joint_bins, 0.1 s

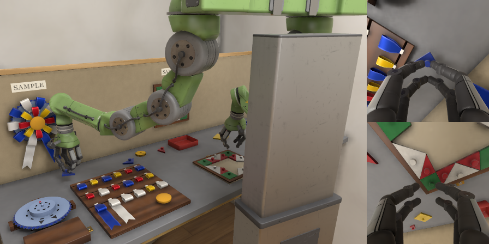R joints -5 -27 39 101 132 122 65, 438 -185 929, 27 -7 -96, 23 97 0, 31, tips 18 -24 146, 18 23 146, -18 24 146, -18 -24 146. L joints 37 26 25 49 137 124 -36, 507 522 920, 0 1 -100, 71 70 1, 8, tips 18 11 146, 18 -13 146, -18 -5 145, -18 6 145. Torso joints 799. Base. Camera -634 553 1452, 86 -40 -31, -41 -91 0

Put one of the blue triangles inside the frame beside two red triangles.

134 141 137 105 120 146 102 64 128 128 128 128 128 128 128 128 128 128 128 128 122 113 140 139 119 141 125 0 128 128 128 128 128 128 128 128 128 128 128 128 128 128 128 128
